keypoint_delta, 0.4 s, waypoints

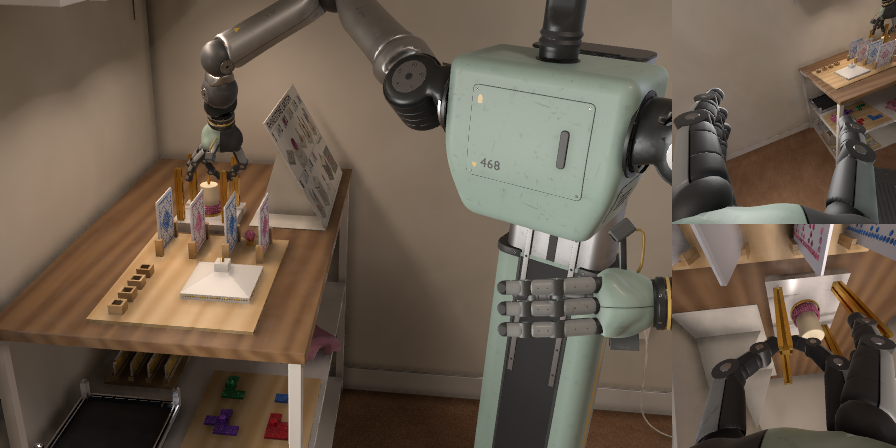R -249 568 1568, -5 94 35, -99 -8 8, 9, tips 0 -13 143, 23 77 145, 0 13 145, -23 88 141. L 227 418 737, -94 17 30, 35 35 87, 126, tips 0 76 145, 23 -74 147, 0 -74 147, -23 -74 147. Base. Camera 1536, 1 40 92, 100 -2 0

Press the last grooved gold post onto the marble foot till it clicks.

R501509500493500498510502496t500526486i500501500m500457472r500500500 L500500500499500501499499501 B500500500
